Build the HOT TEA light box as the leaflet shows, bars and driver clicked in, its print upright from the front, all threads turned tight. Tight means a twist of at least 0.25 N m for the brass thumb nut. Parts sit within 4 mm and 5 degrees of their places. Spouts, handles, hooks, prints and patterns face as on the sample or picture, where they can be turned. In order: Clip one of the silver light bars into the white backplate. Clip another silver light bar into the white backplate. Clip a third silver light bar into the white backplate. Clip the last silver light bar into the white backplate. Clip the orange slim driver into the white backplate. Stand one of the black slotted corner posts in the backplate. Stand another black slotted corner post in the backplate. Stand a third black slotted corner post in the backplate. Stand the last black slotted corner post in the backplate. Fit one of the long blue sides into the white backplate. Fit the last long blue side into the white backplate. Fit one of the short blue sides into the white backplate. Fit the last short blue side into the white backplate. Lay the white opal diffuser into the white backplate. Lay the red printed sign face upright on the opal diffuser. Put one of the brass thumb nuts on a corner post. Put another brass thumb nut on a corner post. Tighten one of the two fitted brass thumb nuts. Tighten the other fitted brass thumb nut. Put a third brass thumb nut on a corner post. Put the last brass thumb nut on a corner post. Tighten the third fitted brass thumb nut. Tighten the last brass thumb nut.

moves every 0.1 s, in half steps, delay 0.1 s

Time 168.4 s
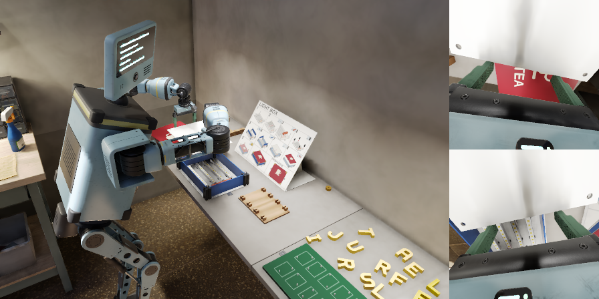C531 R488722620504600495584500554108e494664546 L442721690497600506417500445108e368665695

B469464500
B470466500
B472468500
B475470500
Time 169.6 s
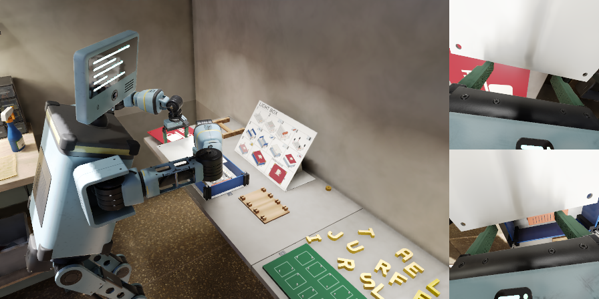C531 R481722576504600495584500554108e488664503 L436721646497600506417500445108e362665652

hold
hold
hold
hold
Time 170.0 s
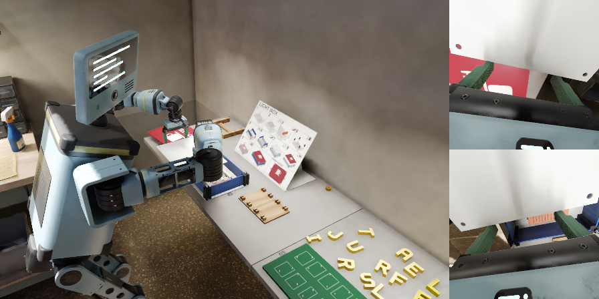C531 R481722576504600495584500554108e488664502 L436721646497600506417500445108e362665651

R488492503 L504490484
R488488497 L502488478
R493486487 L510486467
R504486478 L521486460
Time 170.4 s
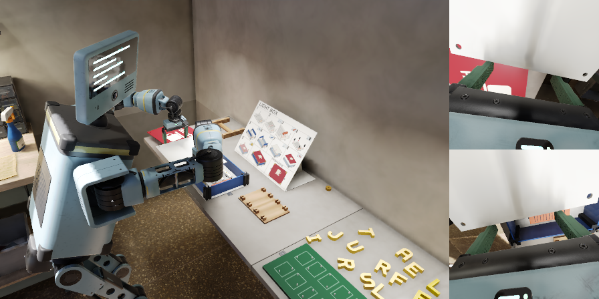C531 R481722575504600495584500554108e489663501 L435721645497600506417500445108e361665651

R523488472 L539486454
R544488471 L560488452496500498500
R561492475 L577492456
R571494480 L587494462
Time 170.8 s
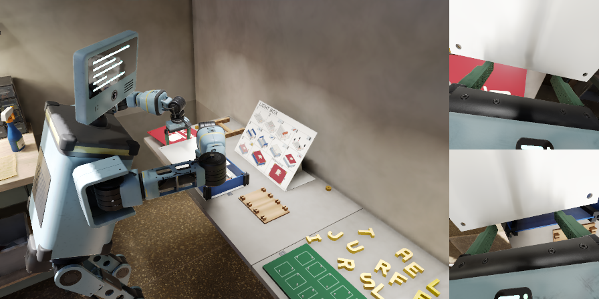C531 R487720568504600495584500554108e492663494 L442719638496600505416500445108e369664650

R570496488 L584498467498500498500
R561500491e505496491 L578500473
R545504497 L559502479
R528504501 L542504483
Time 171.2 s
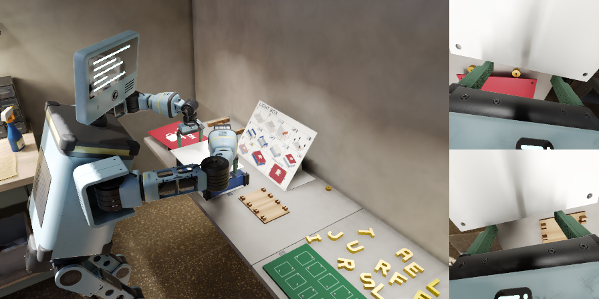C531 R503721563504600495584500554108e494663489 L458720633496600506416500445109e385665644

R511502505 L526504487
R499502508 L514502487
L507498489
hold
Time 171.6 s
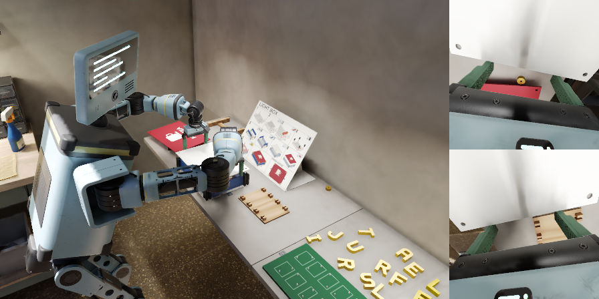C531 R508723562504600495584500553108e494664488 L463722632496600506416500445109e389666641

hold
R491498509 L507498491
R491500509504502500500 L507500491498500496500
R491504509 L507504491
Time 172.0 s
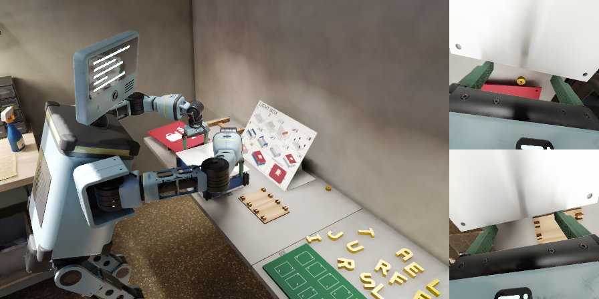C531 R508724562504600495585499553108e494664488 L463723633496600506416500446109e389666641

R491506509 L505506491498500496500
R491508509 L505506491
R491506509 L505506491
R493502509 L507502489
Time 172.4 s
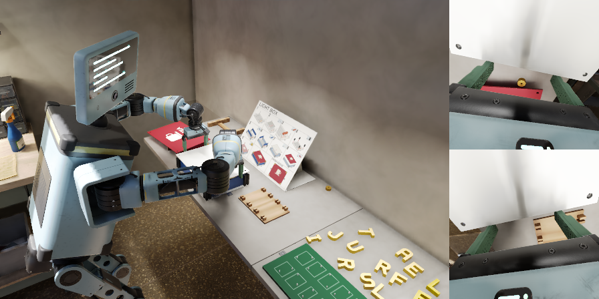C531 R507726562505600495585499553108e494666488 L463725633497600506416501446108e389667641

R493500509 L507500489
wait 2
L505494491
hold
R491494509
R491498507 L505500489
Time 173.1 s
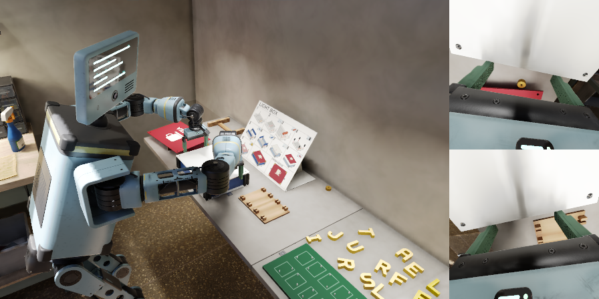C531 R507727562505600495585499553108e494666488 L463726633497600506416501446108e389668641

R491504507 L505504489
R493508507 L505506491
R493506507 L505506493
R496502504 L502502496
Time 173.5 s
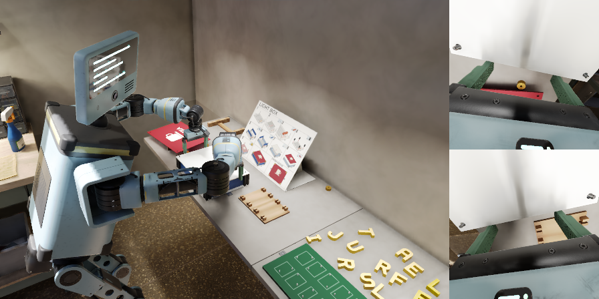C531 R507729562505600495585499553108e494667488 L463728633497600506416501446108e389669641

R498498500 L500498500
R500496496 L498496504
R503498494 L497498506
R505500494 L497500506
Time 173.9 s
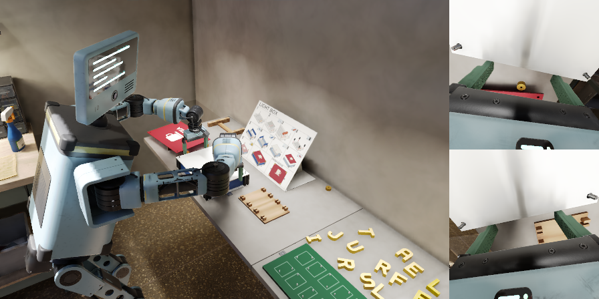C531 R507729561504600496585499553108e494668487 L463728633498600505416501446108e388669641

hold
hold
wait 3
R498498502
hold
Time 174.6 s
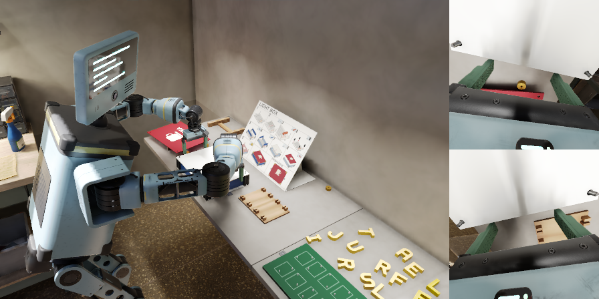C531 R508729561504600496585499553108e494668486 L462728634498600505416501446108e388669642

hold
hold
R500492500 L500488500
R500482500 L500478500
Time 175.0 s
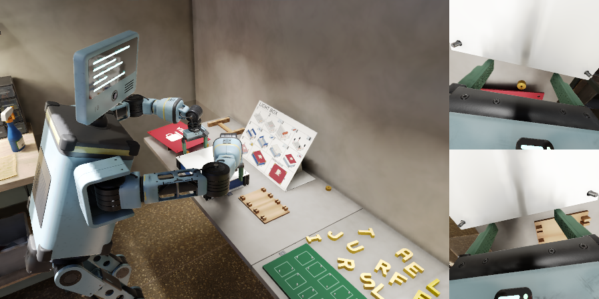C531 R507729561504600496585499553108e494668487 L462728634498600505416501446108e388669642

R500470500500496500500 L500466500
R500466500500490500500 L500462500
R500468500502484502500 L500464500
R500472500502478502500e501480494 L500472498
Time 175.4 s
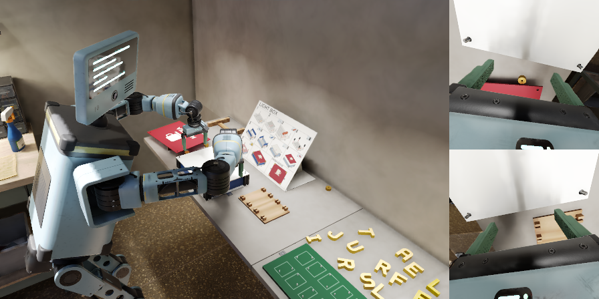C531 R507723561504600497582499557108e495665486 L462721634499600505416502446108e387666642

R500484500502472502500 L500484500
R500492502502468504500 L500494500
R500498500502466504500
R500496500502466502500
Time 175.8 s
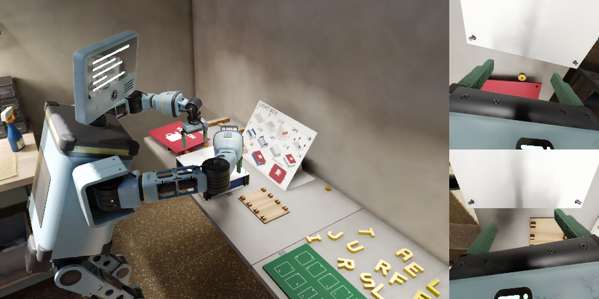C531 R507720561502600499568500573108e495663485 L462718633498600505416501446108e388664642

R498498500502470502500
R500498500502476502500
R500498500502484502500
R500500500500490500500
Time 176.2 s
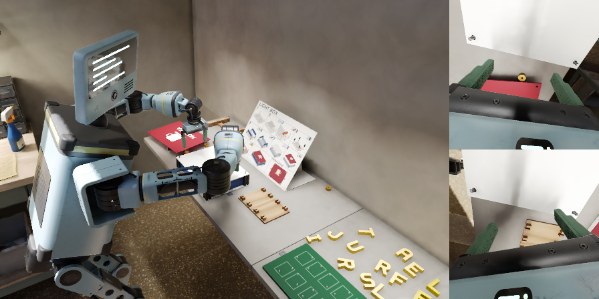C531 R507719561500600500552500586108e495664485 L462718633498600505416501446108e387664642

R500500500500496500500
hold
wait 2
B501501500
B502503500
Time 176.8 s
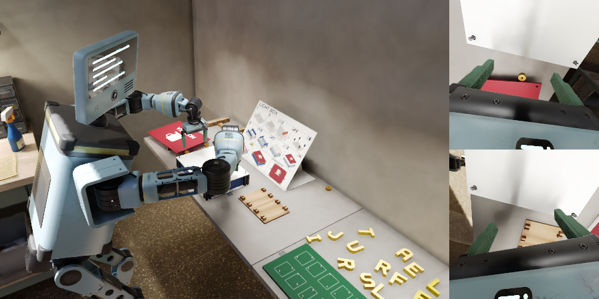C531 R507719561500600500549500587108e495664484 L462718633498600505416501446108e387664642

B504507500
B507511500
B509514500
B511517500
